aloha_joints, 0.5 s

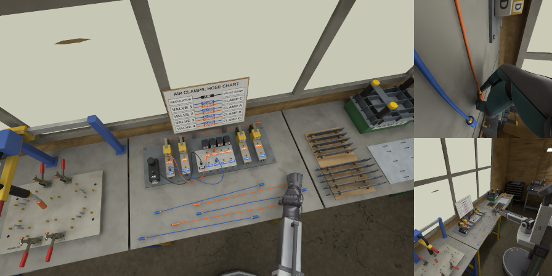R joints 29 79 174 -31 -24 -24, 725 -448 11, 2 -74 -67, 100 1 2, 6, tips 13 30 121, 15 65 123, 6 36 87, -9 32 79, -18 32 70. Torso joints 633. Base. Camera 493 103 1165, 47 -7 -88, -19 -98 -2
[0.506, 1.373, 0.174, -0.543, -0.427, -0.421, 0.06, 0.013, 0.030, 0.121, 0.015, 0.065, 0.123, 0.006, 0.036, 0.087, -0.009, 0.032, 0.079, -0.018, 0.032, 0.070, 0.633, 0.000, 0.000, 0.000]

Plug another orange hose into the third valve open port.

[0.507, 1.370, 0.174, -0.542, -0.426, -0.420, 0.00, 0.015, 0.036, 0.122, 0.016, 0.063, 0.122, 0.006, 0.036, 0.087, -0.009, 0.032, 0.077, -0.018, 0.033, 0.071, 0.633, 0.000, 0.000, 0.000]
